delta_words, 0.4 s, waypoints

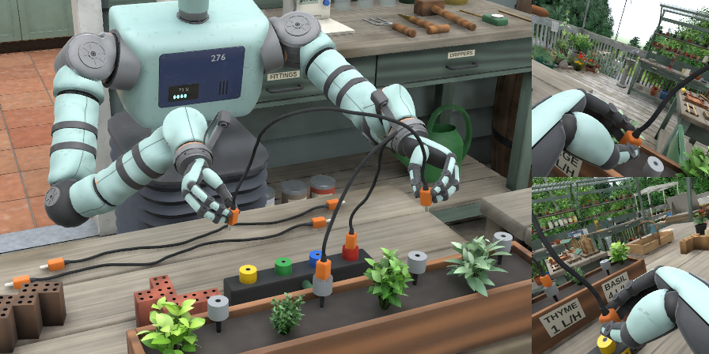R -56 554 1053, 72 46 -51, -54 -7 -84, 11, tips 13 26 104, 20 49 105, 5 49 105. L 244 495 1009, -31 43 -85, -93 5 36, 10, tips 12 -27 105, 21 -49 106, 5 -50 105. Camera 684, 0 42 91, 100 -1 0

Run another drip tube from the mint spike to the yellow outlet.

R right 25 down 12 near 39 tipnear 1 cw 4 tipright 8 close 11t503521492i498489496m499491496 L left 17 down 2 near 66 tipnear 6 ccw 4 tipleft 5 close 10t503478491i497513495m499509496
